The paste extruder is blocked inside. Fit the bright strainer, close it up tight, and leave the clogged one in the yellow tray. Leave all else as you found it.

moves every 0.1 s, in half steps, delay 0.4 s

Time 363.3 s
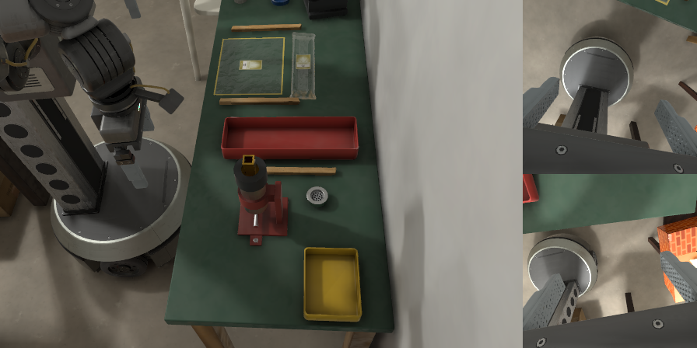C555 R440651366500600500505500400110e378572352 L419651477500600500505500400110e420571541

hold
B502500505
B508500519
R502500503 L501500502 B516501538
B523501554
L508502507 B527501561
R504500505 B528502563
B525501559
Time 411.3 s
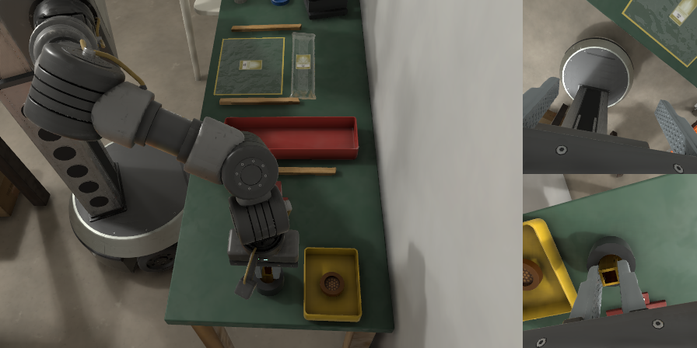C555 R489693330500600500400500507019e434597353 L434651503500600500533500405110e417571564

R493376531500498500500
R494380538
R494386548
R490408569
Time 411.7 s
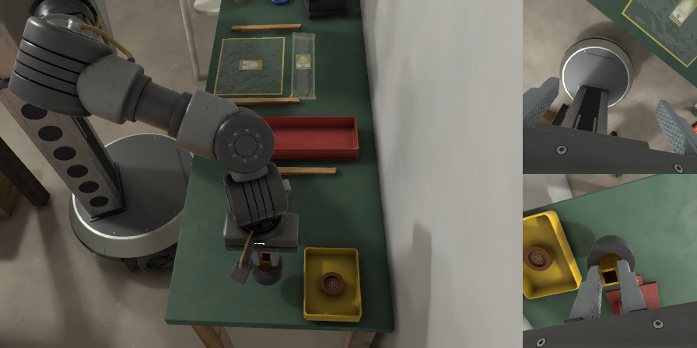C555 R489678332500600500400500507019e431587358 L434651502500600500533500405110e417571563

R484434588
R481466603
R482486607501498502500e467484503
R486504589e478496494
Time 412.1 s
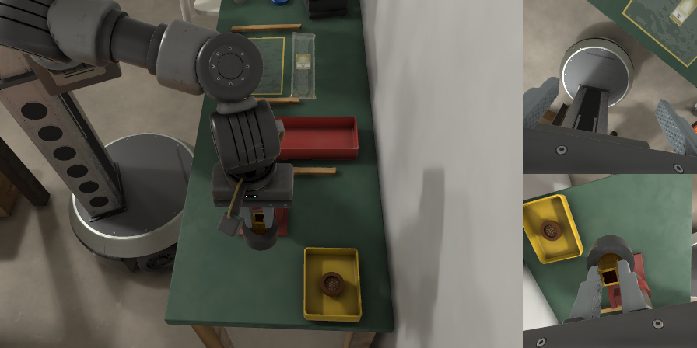C555 R488658339500600500400500506019e428576365 L434651503500600500533500405110e417571563

R491516560
R496528531
R498536514
R498532504
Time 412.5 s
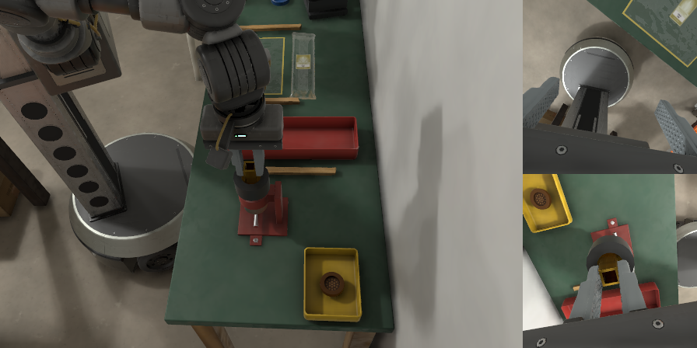C555 R484649360500600500400500505019e420569370 L434651503500600500533500405110e417571563

R500522500
R500514500
R500514500
R498512501
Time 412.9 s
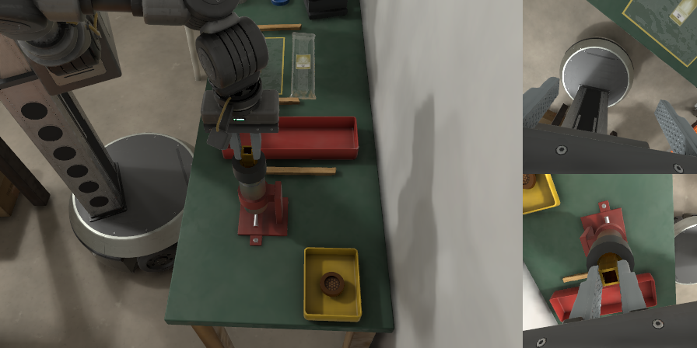C555 R484655365500600500400500505019e421572367 L434651503500600500533500405110e417571564

R498510501
hold
R500502500
hold
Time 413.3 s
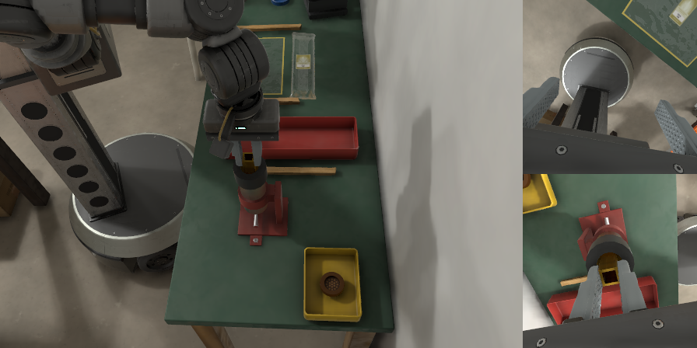C555 R484658365500600500400500505019e421573365 L434651503500600500533500405110e417571564

hold
R500502500500500500540
R500502500500500500540
R500502500500500500540
R500500500500500500534
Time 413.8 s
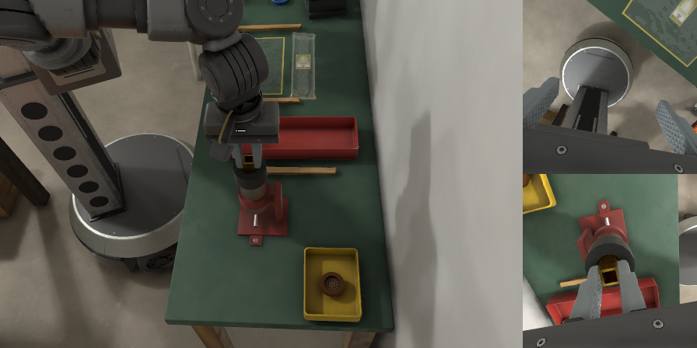C555 R484659365500600500400500505019e421573365 L434651503500600500533500405110e417571564

hold
hold
hold
hold
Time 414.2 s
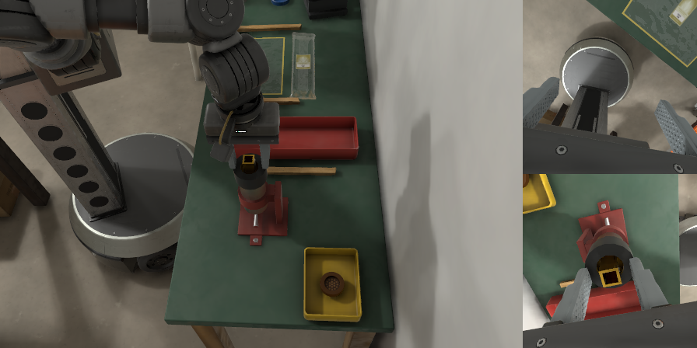C555 R484659365500600500400500505059e421574365 L434651503500600500533500405110e417571564

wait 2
R498502501500498500500
R498504501500494500500
R500512500500486500500
R500518500500478500500
R500524500500472500500
R500526500500470500500
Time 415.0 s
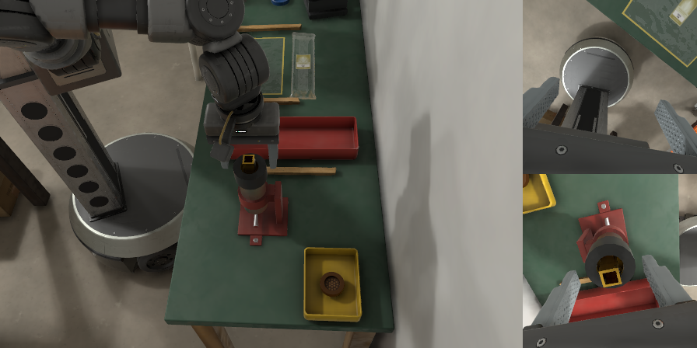C555 R484659365500600500400500504072e421574364 L434651503500600500533500405110e417571564

R500524500500474500500
R498516501500482500500
R498508501500490500500
hold
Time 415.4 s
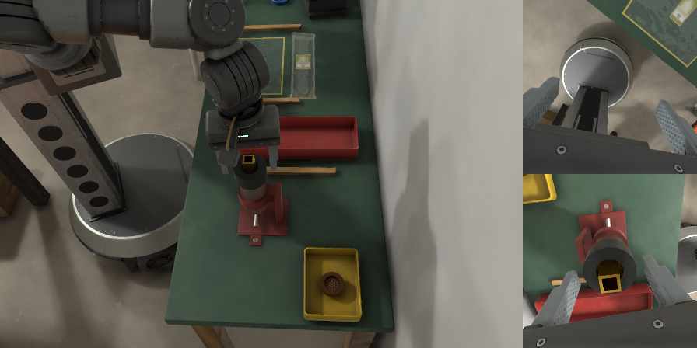C555 R484663365500600500401500489072e422575364 L434651503500600500533500405110e417571564

hold
R500500500
R500500500500500500473
hold
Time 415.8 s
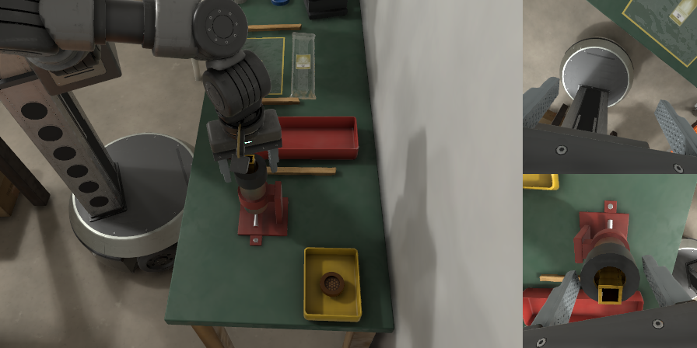C555 R484666365500600500403500478072e423576363 L434651503500600500533500405110e417571564

R500500500
hold
hold
hold
hold
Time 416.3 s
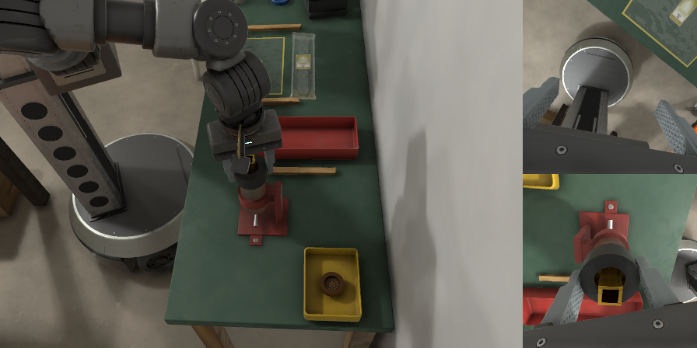C555 R484666365500600500403500477058e423576363 L434651503500600500533500405110e417571564

R500502500
R500502500499524498500
R500502500500564500500
R500502500500600500500
R500502500500616500500
R500502500500618500500
R500502500500618500500
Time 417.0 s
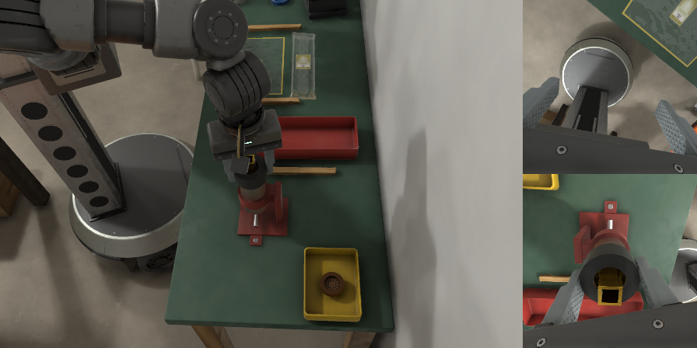C555 R484666365500600500402500482057e423576363 L434651503500600500533500405110e417571564

R500502500500618500500
R500504500498618501500
R500504500498616501500e502502499
R500504500500618500500
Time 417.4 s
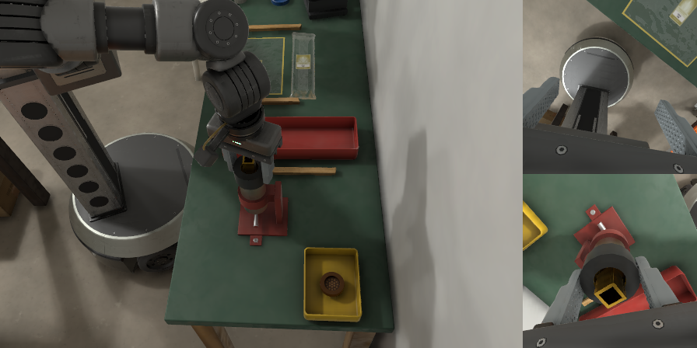C555 R484666365500600500419500559057e423580359 L434651503500600500533500405110e417571564

R500504500500618500500e500500500
R500504500498618501500e501498502
R500504500498616501500
R500504500500618500500e502502499
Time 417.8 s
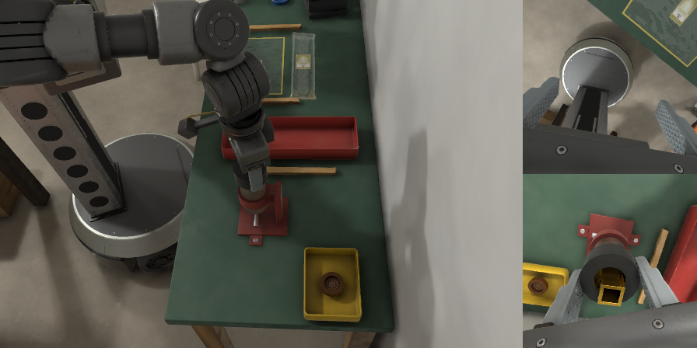C555 R484666365500600500485500599057e423582357 L434651503500600500533500405110e417571564

R500504500500618500500e501496504
R500504500498616501500
R500504500500616503500e503504498
R500504500501616502500e504500502
